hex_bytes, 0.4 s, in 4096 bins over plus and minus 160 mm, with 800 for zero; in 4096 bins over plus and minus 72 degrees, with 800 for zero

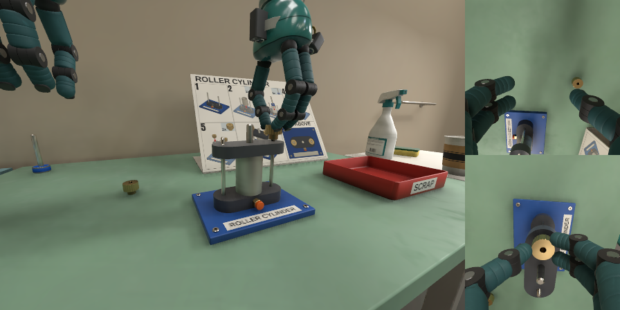R 64 5 266, -1 100 0, 50 1 -87, 19, tips 0 -20 145, 12 16 146, -12 17 146. L -200 -39 197, -1 100 -1, -39 0 92, 57, tips 0 38 145, 12 -37 146, -12 -36 146. Base. Head 1 13. Camera 142, 0 22 98, 100 0 0

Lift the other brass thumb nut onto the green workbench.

7FD8017F18087FBD9FD418008008008008158018008008008008008008008008008C3800800800800800800800800800800800800800800
